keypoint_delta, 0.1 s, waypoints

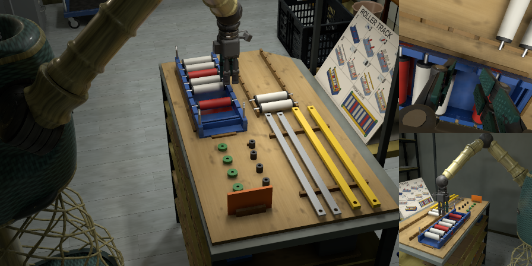R 56 881 1506, -1 100 0, 19 0 -98, 42. Base. Camera 989, -3 60 80, 100 5 0

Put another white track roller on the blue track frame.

R571510484501500500502500500 B500500500
